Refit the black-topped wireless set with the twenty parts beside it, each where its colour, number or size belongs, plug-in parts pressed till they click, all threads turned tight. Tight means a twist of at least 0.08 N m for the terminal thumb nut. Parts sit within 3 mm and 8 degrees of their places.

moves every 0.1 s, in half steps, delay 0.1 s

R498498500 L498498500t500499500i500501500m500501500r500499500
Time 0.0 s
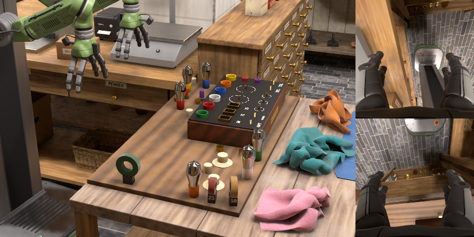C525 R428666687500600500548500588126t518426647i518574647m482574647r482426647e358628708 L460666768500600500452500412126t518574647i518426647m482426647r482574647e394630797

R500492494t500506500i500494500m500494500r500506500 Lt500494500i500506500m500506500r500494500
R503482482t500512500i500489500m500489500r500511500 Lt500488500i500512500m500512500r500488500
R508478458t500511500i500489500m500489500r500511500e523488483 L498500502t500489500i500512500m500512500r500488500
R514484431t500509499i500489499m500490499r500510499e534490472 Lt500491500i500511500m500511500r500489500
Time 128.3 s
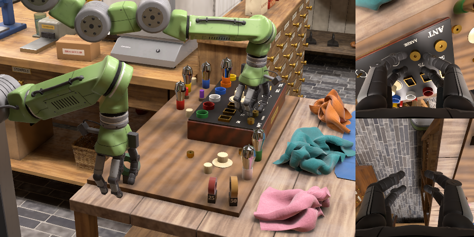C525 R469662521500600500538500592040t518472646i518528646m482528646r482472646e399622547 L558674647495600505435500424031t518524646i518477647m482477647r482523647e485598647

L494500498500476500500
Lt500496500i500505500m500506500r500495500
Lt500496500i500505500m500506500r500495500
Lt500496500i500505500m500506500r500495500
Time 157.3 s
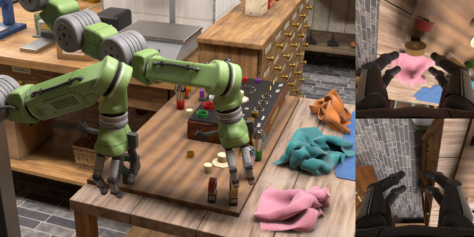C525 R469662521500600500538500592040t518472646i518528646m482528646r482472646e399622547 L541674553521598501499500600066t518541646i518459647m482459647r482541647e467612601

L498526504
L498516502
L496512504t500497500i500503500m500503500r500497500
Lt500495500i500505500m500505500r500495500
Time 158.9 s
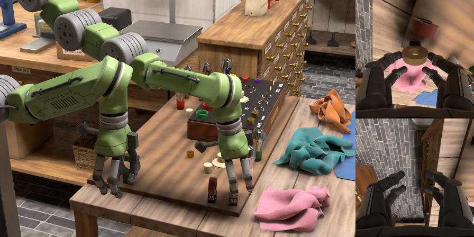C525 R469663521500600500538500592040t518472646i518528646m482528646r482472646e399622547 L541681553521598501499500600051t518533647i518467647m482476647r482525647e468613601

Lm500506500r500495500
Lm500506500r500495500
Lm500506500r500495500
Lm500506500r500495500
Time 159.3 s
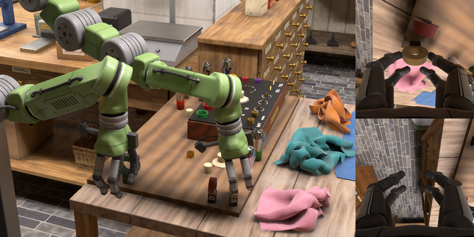C525 R469663521500600500538500592040t518472646i518528646m482528646r482472646e399622547 L541681553521598501499500600051t518533647i518467647m482483647r482519647e468613601

Lm500506500r500495500
Lm500506500r500495500
Lm500506500r500495500
Lm500506500r500495500
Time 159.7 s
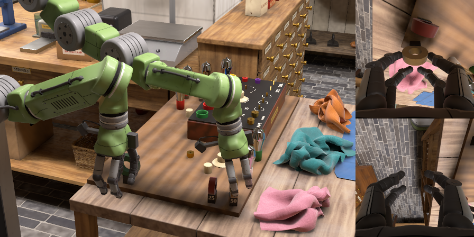C525 R469663521500600500538500592040t518472646i518528646m482528646r482472646e399622547 L541681553521598501499500600051t518533647i518467647m482490647r482513647e468613601

Lr500495500
Lr500495500
Lt500499500i500501500m500502499r500498499
Lt500483496i500524494m500523487r500478488
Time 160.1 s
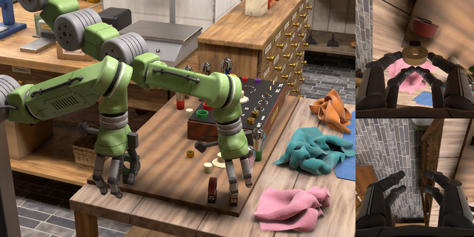C525 R469663521500600500538500592040t518472646i518528646m482528646r482472646e399622547 L541681553521598501499500600050t518533647i518467647m482495648r482508647e468613601

Lt500467488i500545480m500541468r500461470
Lt500458479i500556466m500549452r500452455
L498496504r500453456
L498482506t500459479i500555465m500548452r500452456
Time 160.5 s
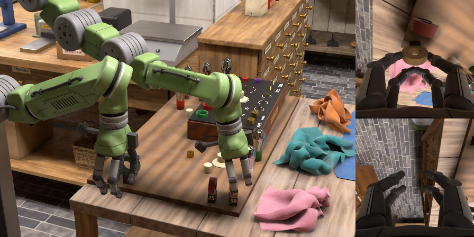C525 R469663521500600500538500592040t518472646i518528646m482528646r482472646e399622547 L541681553521598501499500600043t518529645i518470646m482498646r482506645e468613601

L497464512500498500500m500548453
L496450532498488500500t500461481
L495448558500478500500
L495448590500466500500
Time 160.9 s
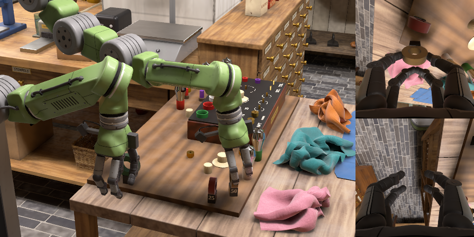C525 R469663521500600500538500592040t518472646i518528646m482528646r482472646e399622547 L541673559521598502491500600043t518529645i518470646m482498646r482506645e466616604

L495452612500458502500
L495460624500454502500
L496464628500450502500
L496468630502450502500
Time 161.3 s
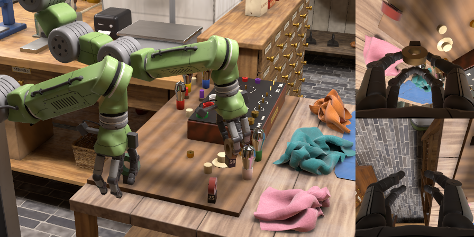C525 R469662521500600500538500592040t518472646i518528646m482528646r482472646e399622547 L541664583520598507461501592043t518529645i518470646m482498646r482506645e463620616

L496470630502450502500
L496474630502448500500e499504552
L496476632502448500500
L496478632502448502500
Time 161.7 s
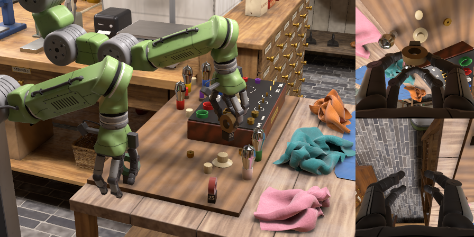C525 R469663521500600500538500592040t518472646i518528646m482528646r482472646e399622547 L540659606516598513434501575043t518529645i518470646m482498646r482506645e462621625

L496480630500450502500
L497486620500454500500
L498492606502458500500
L497498584502466500500
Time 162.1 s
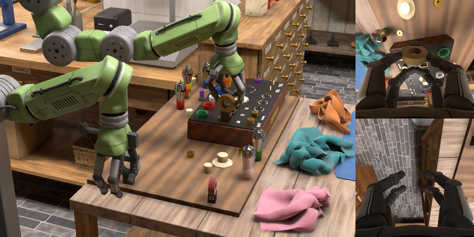C525 R469662521500600500538500592040t518472646i518528646m482528646r482472646e399622547 L540656634510598518411500546043t518529645i518470646m482498646r482506645e461618638

L496504562502476500500
L496514536500486500500
L497520514500494500500
L498514504
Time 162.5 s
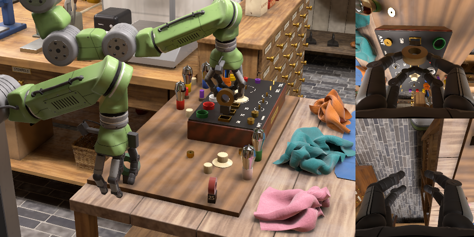C525 R469662521500600500538500592040t518472646i518528646m482528646r482472646e399622547 L539659643507598519406500535043t518529645i518470646m482498646r482506645e461619641

L498504500502500500500
L496498500
hold
hold
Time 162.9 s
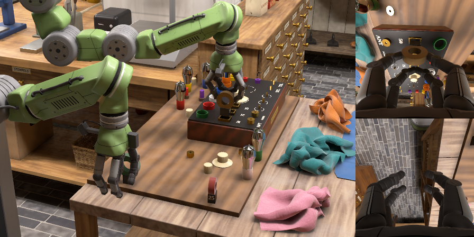C525 R469662521500600500538500592040t518472646i518528646m482528646r482472646e399622547 L539659643507598520406500535043t518529645i518470646m482498646r482506645e461620641

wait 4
L498500500
L498504498500498500500
L496506498
L496506500
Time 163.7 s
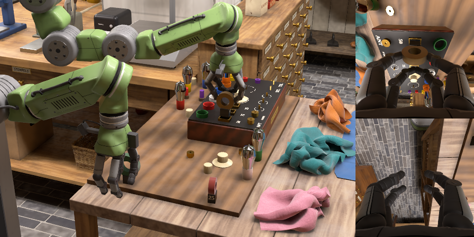C525 R469662521500600500538500592040t518472646i518528646m482528646r482472646e399622547 L539660643507598520406499534043t518529645i518470646m482498646r482506645e461620641

L498506500
L498506500
L498508500
L496512500
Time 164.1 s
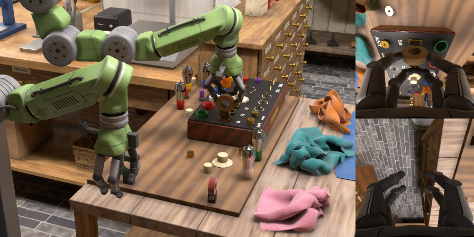C525 R469662521500600500538500592040t518472646i518528646m482528646r482472646e399622547 L539662643507598520406500534043t518529645i518470646m482498646r482506645e461621641

L496520500
L498526500
L498532500
L498540500
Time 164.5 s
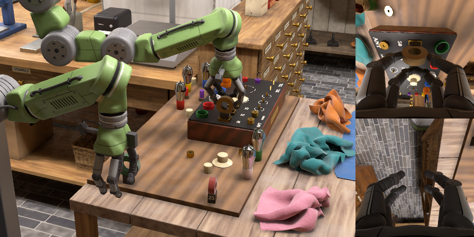C525 R468662521500600500538500592040t518472646i518528646m482528646r482472646e399622547 L539663643508598520406501534043t518529645i518470646m482498646r482506645e461622641

L498540502500500502500
L500536502
L500524502t501459480i500555467
L498510502
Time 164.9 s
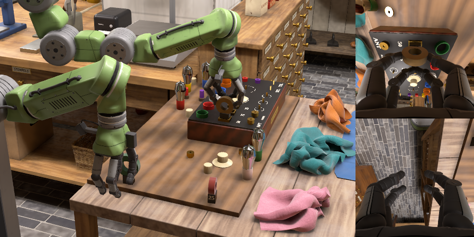C525 R468662521500600500538500592040t518472646i518528646m482528646r482472646e400622547 L539664643508598519406501534043t518529645i518470645m482498646r482506645e461622641

L498500500
L498492500
L496492500
L496492500
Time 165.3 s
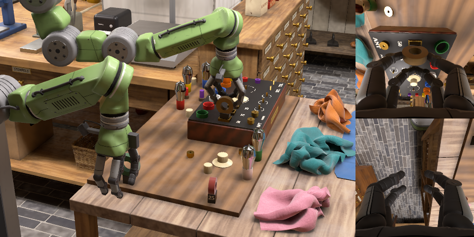C525 R469663521500600500538500592040t518472646i518528646m482528646r482472646e400622547 L540664643506598519406499534043t518529645i518471646m482498646r482506645e461622641

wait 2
Lt500468487i500545478m500540467r500460470
Lt500489497i500517496m500516492r500484493
Lt500501500i500500501m500500501r500500501
Lt500501500i500499500m500499500r500501500
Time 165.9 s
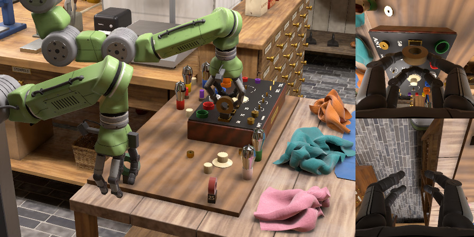C525 R469662521500600500538500592040t518472646i518528646m482528646r482472646e399622547 L539663643507598520406500534044t518530645i518470646m482497646r482507646e461622641

Lt500501500i500499499m500499499r500501499
Lt500502500i500498499m500499499r500501499
Lt500506500i500495499m500494499r500506499
Lt500512501i500489500m500483500r500518500
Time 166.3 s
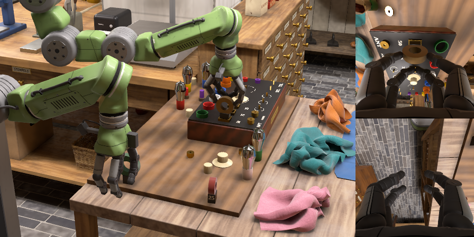C525 R469662521500600500538500592040t518472646i518528646m482528646r482472646e399622547 L539663643507598520406500534049t518532645i518468646m482494647r482509646e461621641

Lt500513501i500488501m500475500r500526501
Lt500508501i500492501m500473501r500524501
Lt500502500i500498500m500480500
Lt500498500i500502500
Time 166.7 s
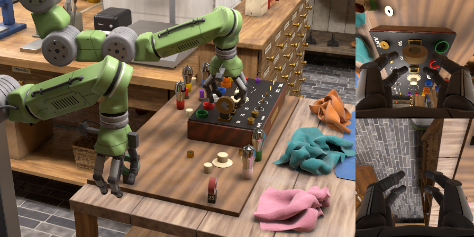C525 R469662521500600500538500592040t518472646i518528646m482528646r482472646e399622547 L539663643507598520406500534072t518545646i518457647m482473647r482532647e461621641

L498496500t500497500i500503500r500503500
L498480500t500496500i500504500
L496460498t500496500
L494448494500502500500
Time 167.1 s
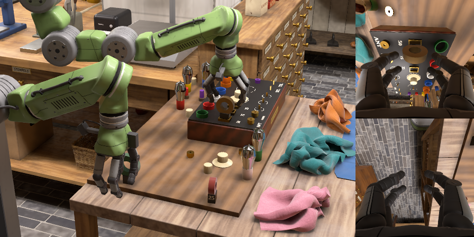C525 R469662521500600500538500592040t518472646i518528646m482528646r482472646e399622547 L539661643507598519406500534067t518542646i518459647m482461647r482538647e461621641

L491450483t500498500i500502500m500503500r500497500
L486466463498506500500t500493500i500508500m500508500r500492500
L481488443498510502500t500488500i500512500m500512500r500488500
L475516420496514502500t500488500i500512500m500511500r500489500
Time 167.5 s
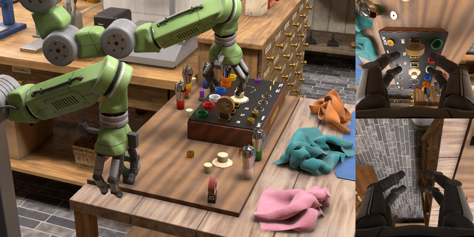C525 R469662521500600500538500592040t518472646i518528646m482528646r482472646e399622547 L538652639508598519407500536059t518538646i518463646m482464647r482536647e461615640

L470538404496518502500t500495500i500505500m500505500r500495500
L466556394494520504500t500499500m500501500
L466564392494518504500t500492498i500512497m500512497r500487497
L468570396494518504500t500498500i500502500m500502500r500498500
